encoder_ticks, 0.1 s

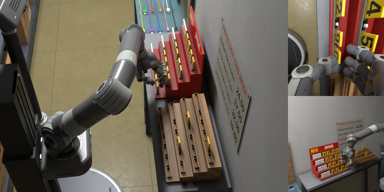R joints 37 42 101 118 -87 89 60, 468 252 84, 31 -1 -95, 95 -4 31, 16, tips 0 -9 174, 30 31 178, 0 30 178, -30 30 178. Torso joints 550. Camera 291 -1091 1448, 7 68 -73, 99 -12 -2
2475,2521,3199,3388,1062,3056,2732,16,0,-9,174,30,31,178,0,30,178,-30,30,178,550

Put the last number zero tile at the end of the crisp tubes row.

2503,2499,3256,3361,1086,3108,2693,16,0,-9,174,30,31,178,0,31,178,-30,30,178,550
